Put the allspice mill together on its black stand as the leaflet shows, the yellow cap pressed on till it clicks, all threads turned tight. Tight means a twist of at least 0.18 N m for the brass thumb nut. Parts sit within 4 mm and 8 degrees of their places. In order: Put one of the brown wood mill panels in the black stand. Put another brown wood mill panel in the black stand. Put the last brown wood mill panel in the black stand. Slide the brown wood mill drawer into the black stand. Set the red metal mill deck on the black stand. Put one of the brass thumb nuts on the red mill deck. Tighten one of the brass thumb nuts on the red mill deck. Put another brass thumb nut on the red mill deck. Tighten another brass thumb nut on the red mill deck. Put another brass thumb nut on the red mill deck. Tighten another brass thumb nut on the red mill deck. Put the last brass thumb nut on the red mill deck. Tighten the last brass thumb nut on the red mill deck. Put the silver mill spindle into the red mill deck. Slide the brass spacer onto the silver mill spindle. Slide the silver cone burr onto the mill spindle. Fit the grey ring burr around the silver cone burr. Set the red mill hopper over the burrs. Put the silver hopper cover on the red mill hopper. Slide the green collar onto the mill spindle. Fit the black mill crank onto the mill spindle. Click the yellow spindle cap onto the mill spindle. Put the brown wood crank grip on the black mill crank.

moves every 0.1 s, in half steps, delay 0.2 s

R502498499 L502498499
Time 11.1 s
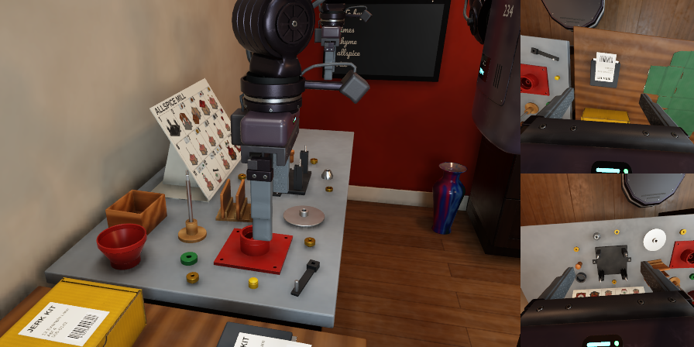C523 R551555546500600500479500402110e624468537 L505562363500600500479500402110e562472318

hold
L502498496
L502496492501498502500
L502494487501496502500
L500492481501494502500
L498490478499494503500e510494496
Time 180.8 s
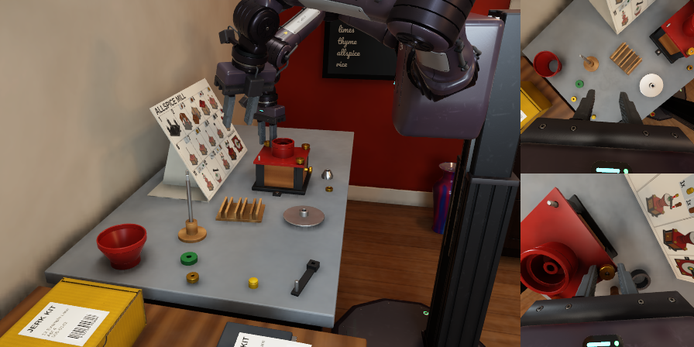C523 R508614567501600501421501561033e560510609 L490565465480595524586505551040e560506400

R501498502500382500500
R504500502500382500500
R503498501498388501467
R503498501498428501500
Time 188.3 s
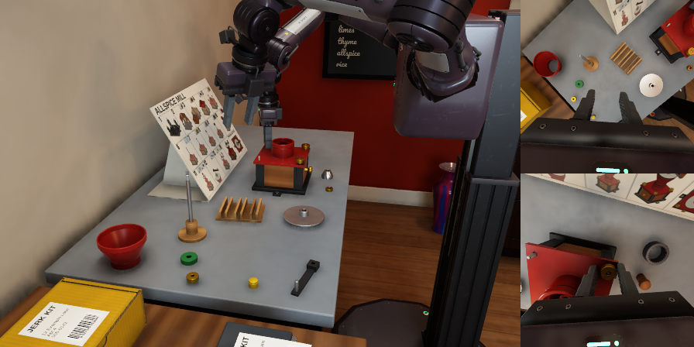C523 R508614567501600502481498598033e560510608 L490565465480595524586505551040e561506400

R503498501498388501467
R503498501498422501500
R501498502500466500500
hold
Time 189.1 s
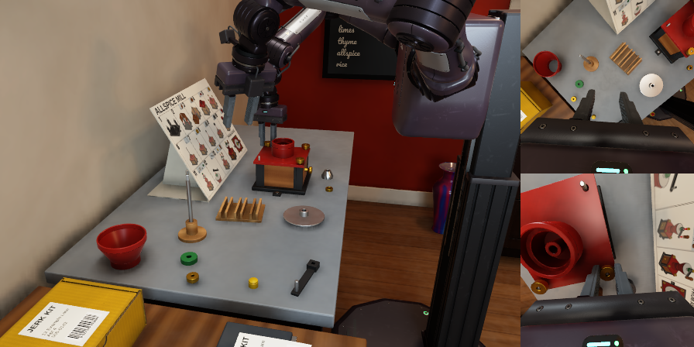C523 R508614567500600502407499537023e560508608 L490565465480595524586505551040e560506400

R504500500501608502500
R504500500501588502500
R506500499501558502500
R506500499501542502500
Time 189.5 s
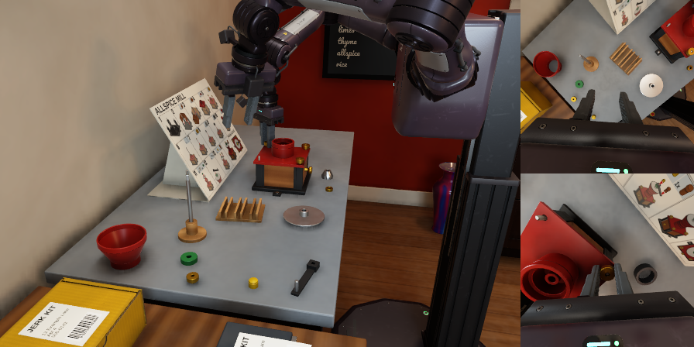C523 R508614567500600502452499588023e559513611 L490565465480595524586505551040e561506400

R506500499500538500500
R505500497500536500500
R505500497500536500500
R505500497500558500500
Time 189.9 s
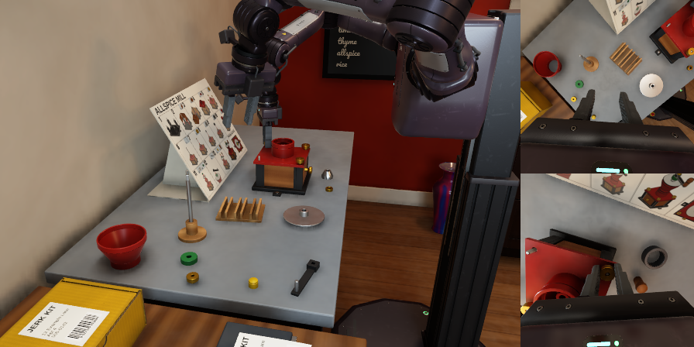C523 R508614567500600502491498600023e559517612 L490565465480595524586505551040e561506400

R507500496500586500500
R507500496501604502500e495506496
R506500494501608502500e495498491
R506500494500608500500e494506494
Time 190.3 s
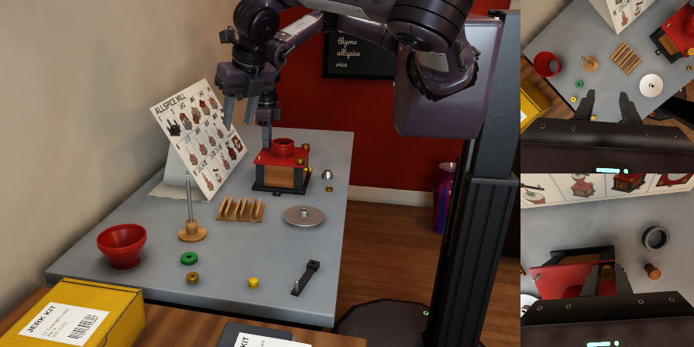C523 R508614568501600501533498595023e559519614 L490565465480595524586505551040e561506400

R505500492500610500500e493504493
R505500492500610500500e495506496
R504500491501608502500e497500495
R502500492499592503500e497500495
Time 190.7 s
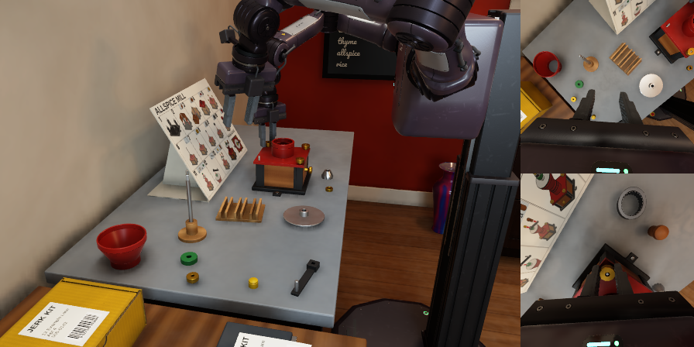C523 R508614568501600502595499530023e559519614 L490565466480595524586505551040e561506400

R502500492498568501500
R501500490498546501500
R499500491498528501500
R499500491498520501500
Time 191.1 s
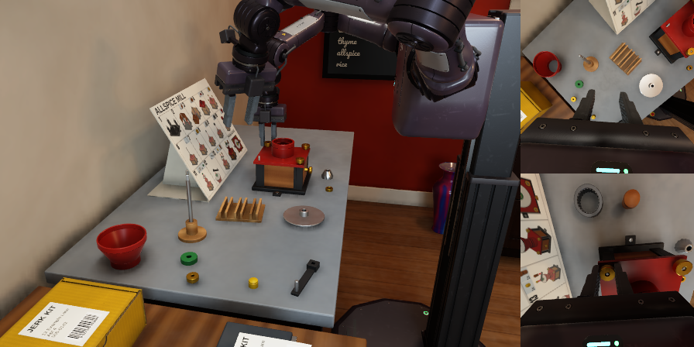C523 R509614568501600501596499473023e560519614 L490565465480595524586505551040e561506400

R499500491498518501500e497496495
R499500491498516501500e498488492
R499500491499516503500e498490492
R499500491499528503500e498500497
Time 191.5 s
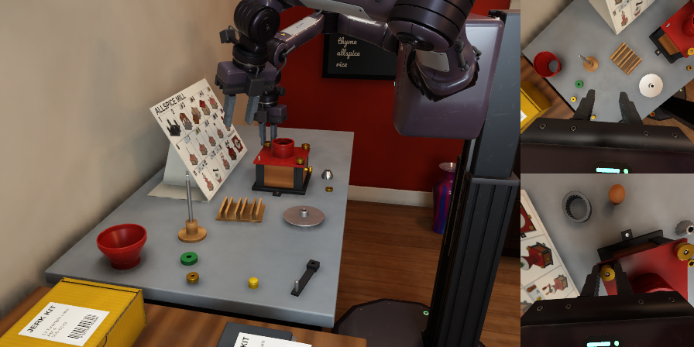C523 R509614568502600501589499455023e559520614 L490565466480595524586505551040e560506400

R499500491499542503500e497508499
R499500491499550503500e496514500
R498500492499552503500e496506498
R498500492498542501500e497496495
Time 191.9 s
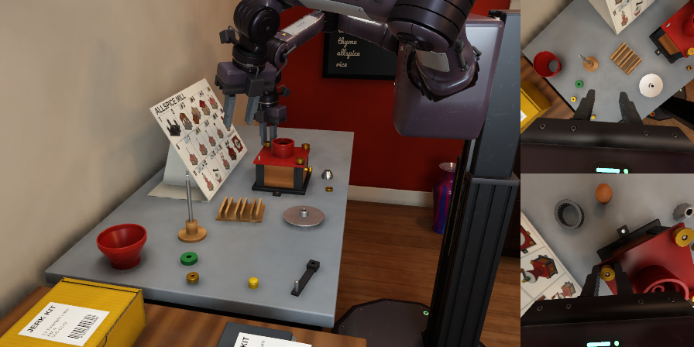C523 R509614568501600501574500433023e559520614 L490565466480595524586505551040e560506400

R502498499500494500500e499500498
Re497506499
hold
hold
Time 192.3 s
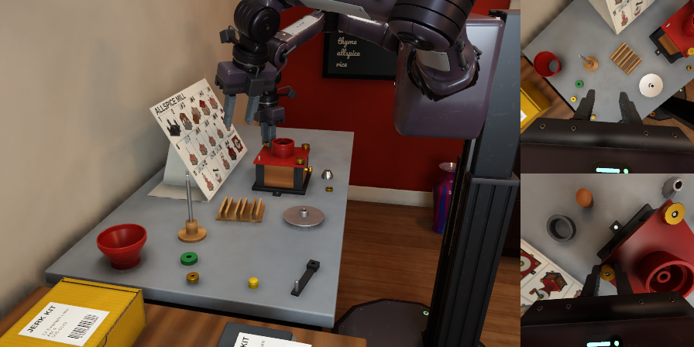C523 R509614568501600502565500424023e559520614 L490565465480595524586505551040e560506400

hold
R502498499500496500517
hold
hold
